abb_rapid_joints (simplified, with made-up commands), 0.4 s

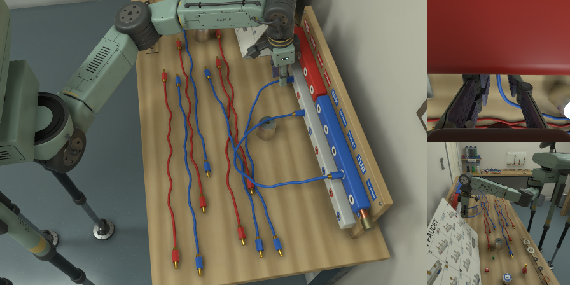R joints -57 99 77 77 -93 -96 -21, 823 180 71, 16 0 -99, 0 -100 0, 26. Torso joints 585. Base. Camera 516 -519 935, 8 51 -86, 99 -16 0
MoveAbsJ [-57.0,99.5,77.3,77.1,-93.0,-95.8,-21.5], v10, fine, tool0;
g_MoveTo 25.7;
Set_torso [585.3];
Set_base [0.0,0.0,0.0];

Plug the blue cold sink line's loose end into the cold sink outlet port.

MoveAbsJ [-58.3,101.9,73.5,86.7,-97.9,-98.8,-22.9], v200, fine, tool0;
Set_torso [586.6];
Set_base [0.1,0.0,0.0];
